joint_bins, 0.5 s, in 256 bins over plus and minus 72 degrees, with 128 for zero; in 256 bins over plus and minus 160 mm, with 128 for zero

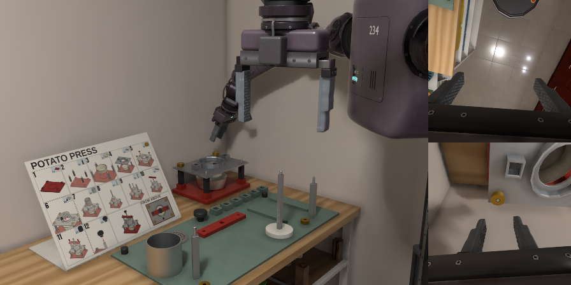R joints 19 88 -52 53 -35 14 103, 363 -802 181, 35 -27 -90, 61 80 0, 42. L joints 167 51 -144 123 -82 41 -165, 377 277 482, 0 0 -100, -78 62 0, 110. Torso joints 925. Base. Camera 530 888 615, -9 -96 -26, -100 10 -1

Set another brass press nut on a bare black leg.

128 134 129 156 124 112 119 98 128 128 128 128 128 128 128 255 128 128 128 128
